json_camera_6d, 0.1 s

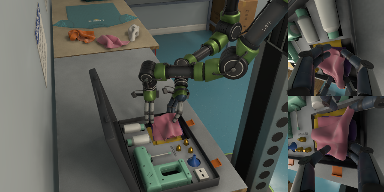R 132 100 1324, -26 95 16, -28 -24 93, 26, tips 0 -22 146, 12 21 147, -12 21 147. L 28 105 1325, 1 98 19, 11 -19 98, 26, tips 0 22 145, 12 -21 147, -12 -21 147. Base. Camera 884, 0 -83 -56
{"right": {"position": [0.132, 0.100, 1.324], "rotation": [-0.923, -0.197, -0.331, -0.284, -0.236, 0.930], "gripper": 0.026, "thumb": [0.000, -0.022, 0.146], "index": [0.012, 0.021, 0.147], "middle": [-0.012, 0.021, 0.147]}, "left": {"position": [0.028, 0.105, 1.325], "rotation": [-0.994, -0.011, 0.109, 0.109, -0.191, 0.976], "gripper": 0.026, "thumb": [0.000, 0.022, 0.145], "index": [0.012, -0.021, 0.147], "middle": [-0.012, -0.021, 0.147]}, "base": [0.000, 0.000, 0.000]}

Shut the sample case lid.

{"right": {"position": [0.131, 0.095, 1.327], "rotation": [-0.922, -0.198, -0.332, -0.284, -0.236, 0.930], "gripper": 0.026, "thumb": [0.000, -0.023, 0.146], "index": [0.012, 0.021, 0.147], "middle": [-0.012, 0.022, 0.147]}, "left": {"position": [0.027, 0.102, 1.326], "rotation": [-0.994, -0.011, 0.109, 0.109, -0.190, 0.976], "gripper": 0.026, "thumb": [0.000, 0.023, 0.145], "index": [0.012, -0.020, 0.147], "middle": [-0.012, -0.021, 0.147]}, "base": [0.000, 0.000, 0.000]}
